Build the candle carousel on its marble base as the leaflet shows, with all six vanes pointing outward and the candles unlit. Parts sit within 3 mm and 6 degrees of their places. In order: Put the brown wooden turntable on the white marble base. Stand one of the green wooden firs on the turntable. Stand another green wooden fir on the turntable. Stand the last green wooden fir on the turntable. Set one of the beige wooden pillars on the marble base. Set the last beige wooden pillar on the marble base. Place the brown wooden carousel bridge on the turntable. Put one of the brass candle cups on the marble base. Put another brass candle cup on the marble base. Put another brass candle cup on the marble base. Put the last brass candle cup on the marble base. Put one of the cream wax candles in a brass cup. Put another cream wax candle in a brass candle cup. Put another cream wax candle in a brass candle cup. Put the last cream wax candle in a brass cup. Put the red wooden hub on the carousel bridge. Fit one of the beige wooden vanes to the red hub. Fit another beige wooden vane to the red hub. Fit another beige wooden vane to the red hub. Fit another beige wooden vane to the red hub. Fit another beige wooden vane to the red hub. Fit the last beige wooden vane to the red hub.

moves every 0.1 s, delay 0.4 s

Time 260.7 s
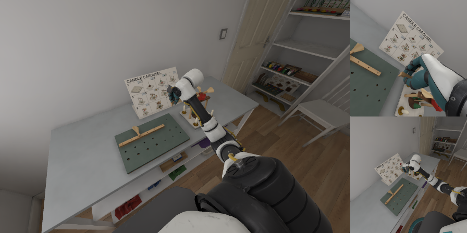C546 R501610387497600505450494586007t515536624i524557625m506559625r490542556l478542551e552612313 E464545

R553493524501534499500
R553505523500533499500
R551513522500530499500
R541519517500520499500
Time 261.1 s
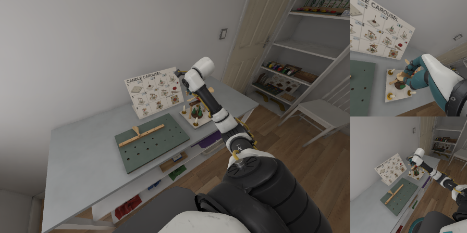C546 R524600397500600506497494600007t515536624i524557625m507559625r490542556l478542551e562603317 E464545

R530519511500511499500
R515514504
R504508500
R499504499
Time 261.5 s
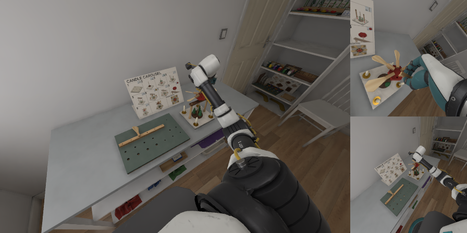C546 R547604408503600505541494591007t515536624i524557625m507559625r490542556l478542551e563599319 E464545

hold
R499500499
hold
hold
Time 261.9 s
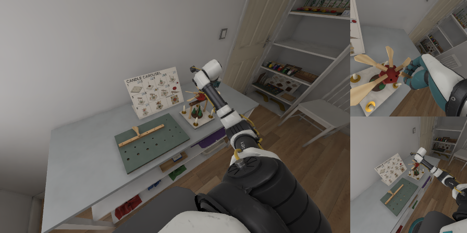C546 R553610410504600505546494588007t515536624i524557625m507559625r490542556l478542551e566599318 E464545

hold
hold
hold
hold
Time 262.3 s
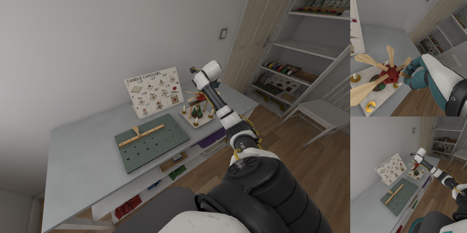C546 R553610410505600505546494588007t515536624i524557625m507559625r490542556l478542551e566599318 E464545

R499499498501501500500
R498500498502502501500
R498501498501502501500
R499502499
R500504499500501501500
R500506499
R500506499
R499505499
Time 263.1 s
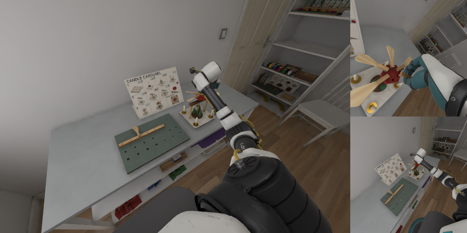C546 R552611410504600506548493587007t515536624i524557625m507559625r490542556l478542551e566600317 E464545

R499502498
hold
hold
R499499499
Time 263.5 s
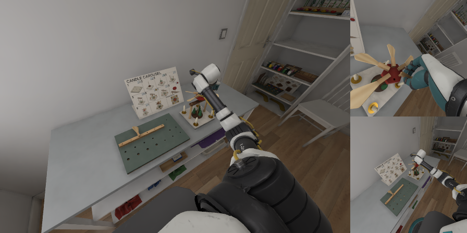C546 R552614410503600506549493587007t515536624i524557625m507559625r490542556l478542551e566601317 E464545

R499501499
R499502499
R500502499500499500500
R501500501500493500500
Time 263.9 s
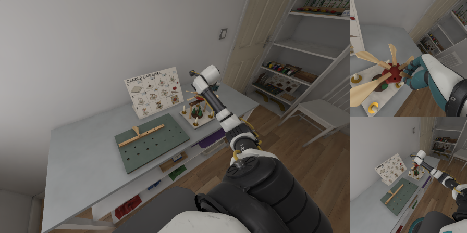C546 R552615410503600506549493587007t515536624i524557625m507559625r490542556l478542551e566601316 E464545

R502498503500486500500
R502497504501480500500
R502497505501476500500
R501498507500474500500
